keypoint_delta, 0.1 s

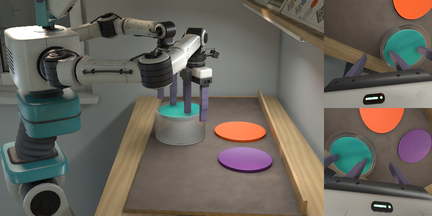R 102 471 1339, -1 100 0, 47 0 -88, 87. L 8 471 1519, 0 100 -1, 47 -1 -88, 87. Base. Camera 603, -1 32 95, 100 2 0

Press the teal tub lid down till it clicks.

R499508499502500500502500500 L499508500502500500502500500 B500500500
